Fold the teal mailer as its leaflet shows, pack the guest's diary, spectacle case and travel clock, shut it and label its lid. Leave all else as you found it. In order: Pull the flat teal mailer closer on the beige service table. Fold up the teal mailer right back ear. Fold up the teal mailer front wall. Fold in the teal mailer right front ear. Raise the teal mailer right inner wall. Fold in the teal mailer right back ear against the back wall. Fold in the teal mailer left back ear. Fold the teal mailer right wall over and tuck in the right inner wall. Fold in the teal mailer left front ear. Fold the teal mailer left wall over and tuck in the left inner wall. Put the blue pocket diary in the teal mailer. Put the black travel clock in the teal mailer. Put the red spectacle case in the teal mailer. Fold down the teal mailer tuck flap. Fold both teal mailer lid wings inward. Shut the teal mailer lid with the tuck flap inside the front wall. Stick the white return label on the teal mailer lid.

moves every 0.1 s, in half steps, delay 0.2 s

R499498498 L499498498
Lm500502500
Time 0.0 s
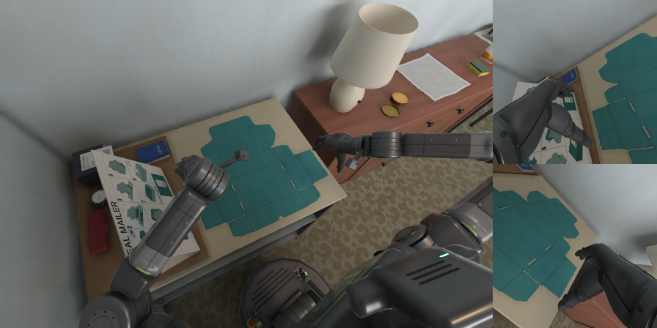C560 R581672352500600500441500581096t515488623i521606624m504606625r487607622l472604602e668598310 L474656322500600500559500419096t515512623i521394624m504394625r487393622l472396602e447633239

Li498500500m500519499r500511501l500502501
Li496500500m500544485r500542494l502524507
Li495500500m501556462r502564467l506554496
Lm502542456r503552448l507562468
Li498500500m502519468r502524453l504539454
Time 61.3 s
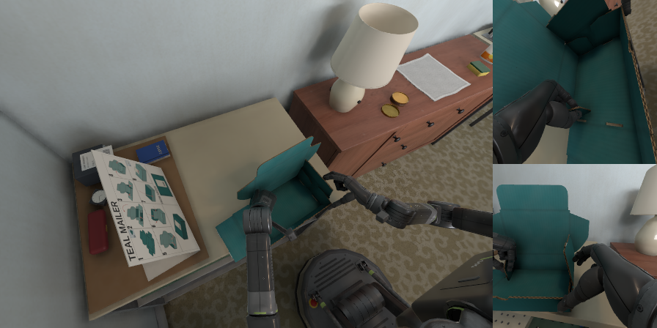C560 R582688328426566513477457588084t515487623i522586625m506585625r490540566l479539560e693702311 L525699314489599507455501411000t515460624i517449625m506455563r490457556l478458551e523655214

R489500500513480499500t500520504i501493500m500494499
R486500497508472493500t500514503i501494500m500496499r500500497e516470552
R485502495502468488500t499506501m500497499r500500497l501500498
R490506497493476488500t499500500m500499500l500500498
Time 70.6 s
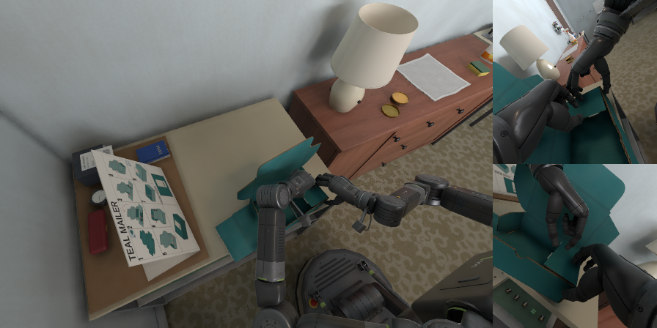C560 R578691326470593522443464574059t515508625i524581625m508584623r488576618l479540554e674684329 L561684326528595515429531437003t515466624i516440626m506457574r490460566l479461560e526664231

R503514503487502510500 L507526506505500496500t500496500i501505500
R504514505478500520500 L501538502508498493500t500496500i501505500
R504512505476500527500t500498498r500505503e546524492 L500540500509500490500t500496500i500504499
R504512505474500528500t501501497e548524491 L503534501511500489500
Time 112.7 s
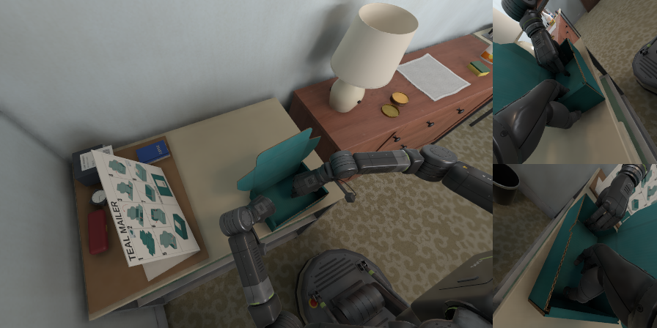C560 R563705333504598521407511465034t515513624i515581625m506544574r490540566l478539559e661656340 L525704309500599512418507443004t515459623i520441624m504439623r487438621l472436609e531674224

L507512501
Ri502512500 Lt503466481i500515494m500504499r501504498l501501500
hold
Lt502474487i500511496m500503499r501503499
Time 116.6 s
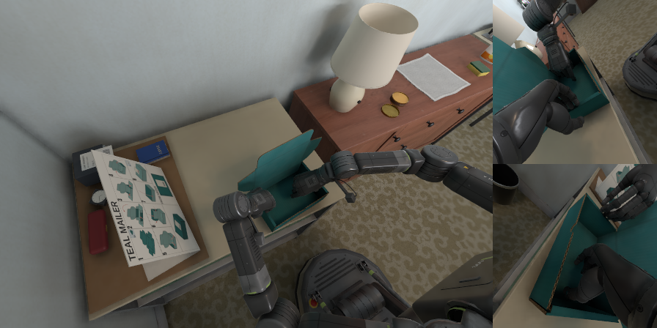C560 R564705333504598521407511465035t515513624i515583625m506544574r490540566l478539559e660656339 L522688308502600502417502444024t515474624i521435624m504434624r487432621l472430609e527666231

Ri502503501 Lm501496502
L497526497t500503500i501491503m500493502r500497500l500498500
R502514499i503503501 L499502498t500508500i500484502m500486501r500492500l500492500
R503512501i503503501 L506476498499498503500t500513500i500477501m500482501r500487500l500488500
R504510500i503503501 L527470487514488497500t500510500m500484500e494494442
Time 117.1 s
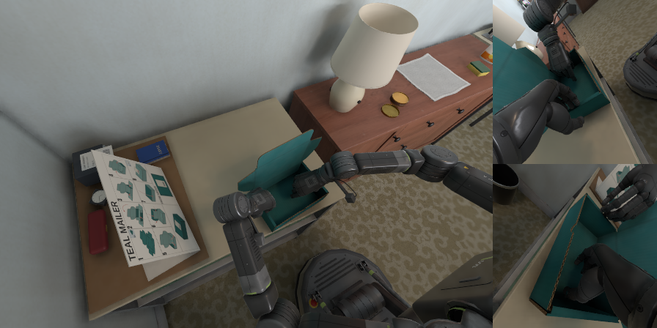C560 R564705333504598521407511465034t515513624i514582625m506544574r490540566l478539559e660656339 L522688308501600502417503444025t515474625i521435625m504433625r487432621l472429609e527666231

R508506499 L546474469529478492500i500496499m500496499e499500386
Ri501504501 L555482460537472489500i500505500m500502500
L554486468537472489500i500506500m500505500
L553492476534474488500e538528401
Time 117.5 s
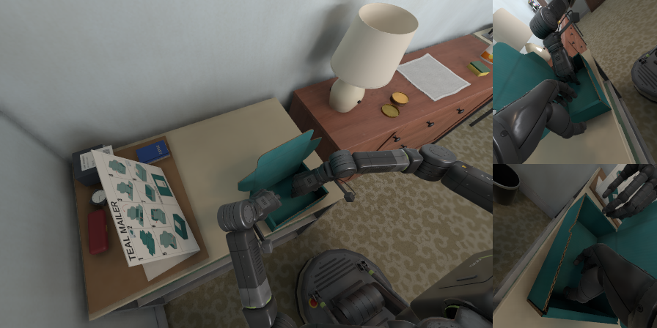C560 R563705333505598521407512465034t515513624i516581625m506544574r490540566l478539559e660656339 L527684305503599512422510438057t515486625i521414626m504415626r487419621l472418610e526666219

L558500488536470488500e560558418
Ri501502500 L561510497540464488500e586582429
Ri501501500 L551528503535470490500e587580448
L528550510519482494500
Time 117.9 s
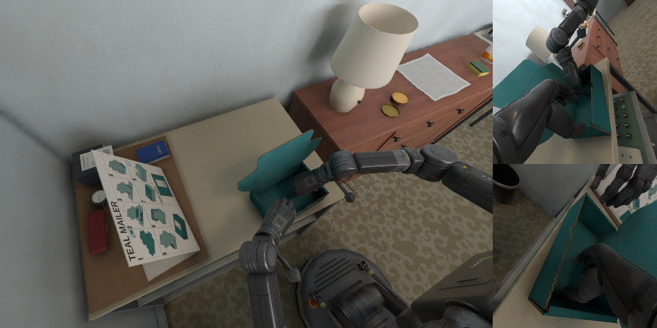C560 R564705333505598521407512465034t515513624i516582626m506544574r490540566l478539559e660656340 L539682301506592540439535429052t515487625i521419626m504420626r487419621l472418609e534672196

R502508510499508498500 L505546528507494495500
R500508526499520496500i500500501 L486522545500504496500
R500508537500528496500i500499501 L476504553499508498500
R500508537501528497500 L474500554497510499500
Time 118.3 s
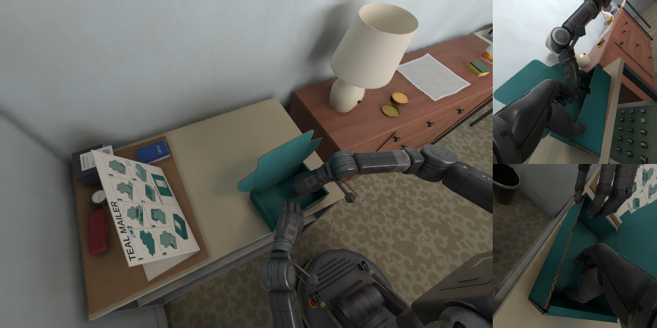C560 R564705333505598521407512467035t515513624i516582626m506544574r490540566l478539559e660656339 L545690304503583556453550428053t516487625i521419626m504420626r487419621l472418609e548685191

R500508539501530497500i500498500 L475500555497508499500
R500508539500530496500 L475500555499508498500
R499508539500530496500e486484497 L476498557499508498500
R498508538501530497500i499499499e485474500 L476498557499508498500t498499500
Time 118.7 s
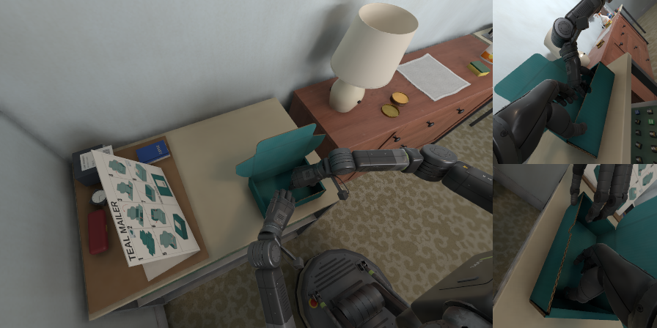C560 R563705340509598518402512486034t515513624i516582626m506544574r490540566l478539559e659655339 L540690315508584554449550430053t516487625i521419626m504420626r487419621l472418609e542685204

R498508538501530497500e486478497 L478498557497508497500
R500508537501530497500 L479498554497508497500
R500506528501522497500 L485498538
L496498517t499500499
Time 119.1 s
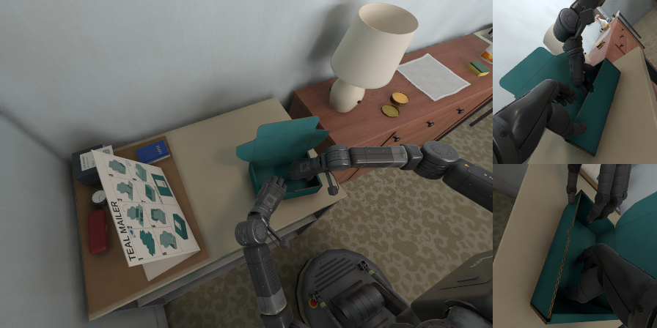C560 R561705347513598516401512507033t515513624i515580625m506544574r490540566l478539559e657651339 L534690327513584552446550433052t515487625i521419626m504420626r487419621l472418609e538684220

R505492502 L502490499
R506472500i501501501 L503480490
R504440500e497454510 L503452490t501500500
R504416499e496436510 L504418494
